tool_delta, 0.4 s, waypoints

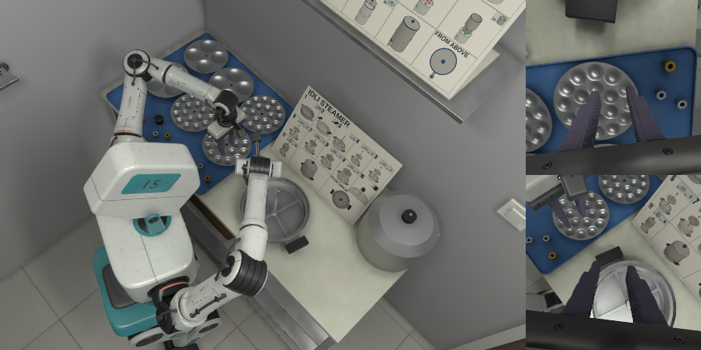R 64 1302 714, 3 87 50, 100 0 -5, 38. L -38 1441 869, 0 100 0, -71 0 -70, 38. Base. Camera 2394, 5 88 46, 100 -6 0

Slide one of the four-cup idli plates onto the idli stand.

R500499500500500500500 L499500500500500501500 B500500629
